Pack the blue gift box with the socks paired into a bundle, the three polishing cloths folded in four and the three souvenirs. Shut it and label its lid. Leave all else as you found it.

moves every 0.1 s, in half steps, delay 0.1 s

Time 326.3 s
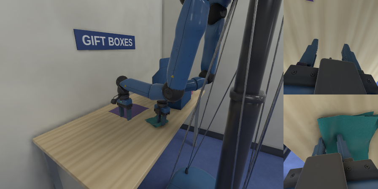C519 R530619445496600505434493575031e608546466 L473602438500600500573500431060e535544389

R499500501500500500493
R497498503
hold
R499500501
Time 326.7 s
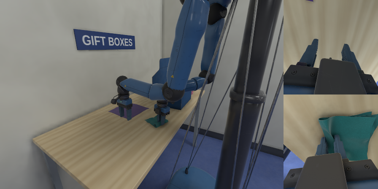C519 R530619445496600505434493575019e607546466 L473602438500600500573500431060e535544389

R499500501500500500494
hold
hold
R501500501500500500493
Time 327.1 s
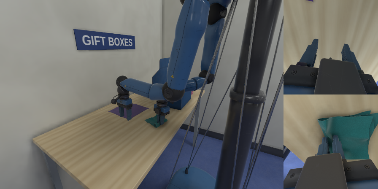C519 R530619445496600505434493575014e607546465 L473602438500600500573500431060e535544389

R501500501500500500493
hold
L500500500
hold
hold
hold
hold
L500500500
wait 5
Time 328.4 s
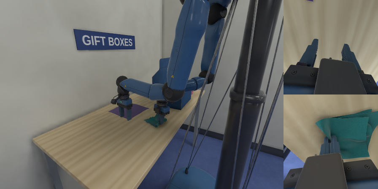C519 R530618445495600505434493575005e607546466 L473602438500600500573500431060e535544389

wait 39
R500500500
hold
hold
R497484506500504500500
R495466511500510500500
R492458514500512500495
R490454516499512501500
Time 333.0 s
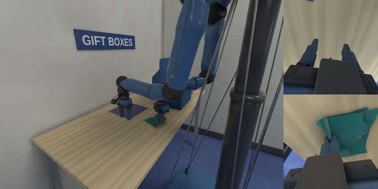C519 R529616446496600505436493576004e608546466 L473602438500600500573500431060e535544389

R489450514499512501500
R492448514500510500500
R490446516500510500500
R493446516500512500500
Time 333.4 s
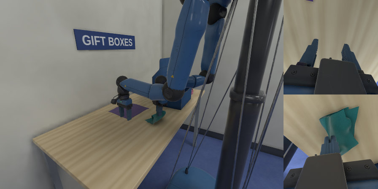C519 R527604450495600505444493582003e607546466 L473602438500600500573500431060e535544389

R496446516500512500500
R500448517500512500500
R505448521500518503500
R508446527499522507500
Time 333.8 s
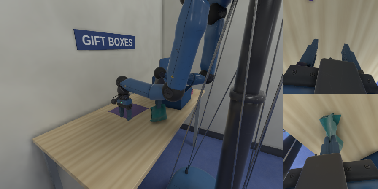C519 R526592453495600505451494587003e606546466 L473602438500600500573500431060e535544389

R512444534499524507500
R517440541499526507500
R519440543499526510500
R522442549497524511500
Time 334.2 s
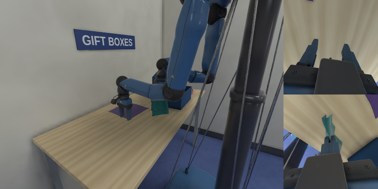C519 R529579461490599505468493594003e610546466 L473602438500600500573500431060e535544389

R524444550498524514500
R524444550499524516500
R522448546499526516500
R519456543499526516500
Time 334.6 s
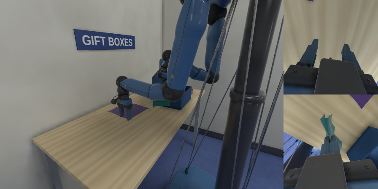C519 R534566472481598505487492599003e616546466 L473602438500600500573500431060e535544389

R515462536499524513500
R512470528497522509500
R507484515499514504500
R502494504
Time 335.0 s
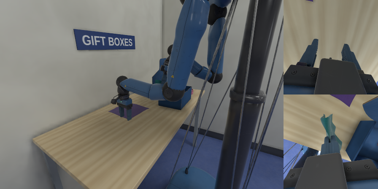C519 R538558480472596508506494600003e620545465 L473602438500600500573500431060e535544389

hold
hold
hold
R500500500
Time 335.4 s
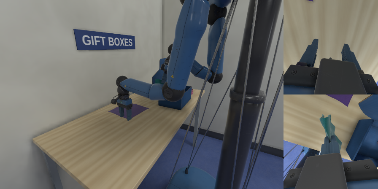C519 R538557480472596508508494600003e620545465 L473602438500600500573500431060e535544389

R500500500500502500500
hold
hold
hold
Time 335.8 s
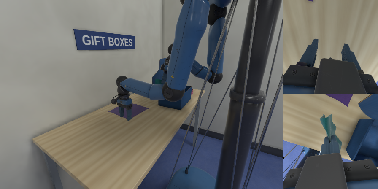C519 R538557480472596508508494599003e620545465 L473602438500600500573500431060e535544389

hold
hold
hold
hold
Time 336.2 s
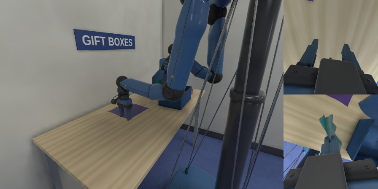C519 R538557480472596508508494599003e620545465 L473602438500600500573500431060e535544389

hold
hold
hold
hold
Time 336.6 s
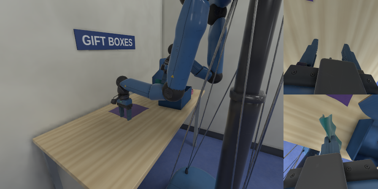C519 R538557480472596508508494599003e620545465 L473602438500600500573500431060e535544389

hold
R500490500e501490499 L500490500e501492499
R500474500e501474499 L500474500e501476499
R500462500e500462500 L500462500e501462499
R500456500e500458500 L501456499e501458499
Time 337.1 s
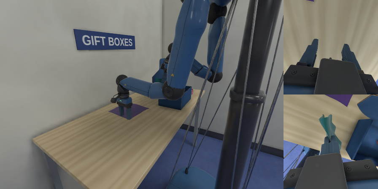C519 R538554480472596508508494599003e619543465 L472599438500600500573500431060e535542389

R501460499e503458500 L501460499e501458499
R501472499e504470498 L500474500e501470499
R500490500 L500490500
hold
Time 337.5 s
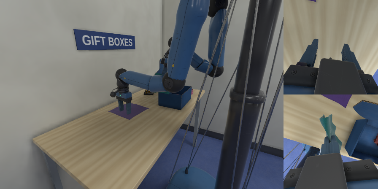C519 R538546480472596508508494599003e620534465 L473591438500600500573500431060e535533388

hold
hold
hold
hold
